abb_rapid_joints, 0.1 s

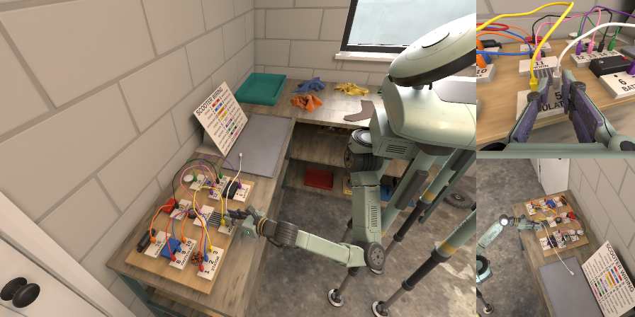R joints -110 47 68 114 92 59 32, 682 323 61, 91 -25 -33, -26 -96 0, 20. Torso joints 586. Base. Camera 439 808 812, 28 -71 -64, -94 -33 -5
MoveAbsJ [-110.4,47.3,67.9,113.6,91.6,59.1,31.6], vmax, fine, tool0;
g_MoveTo 20.0;
Set_torso [586.3];
Set_base [0.0,0.0,0.0];

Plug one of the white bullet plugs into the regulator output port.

MoveAbsJ [-109.6,47.8,67.6,113.4,91.8,58.9,30.9], vmax, fine, tool0;
g_MoveTo 20.2;
Set_base [0.0,0.1,0.0];
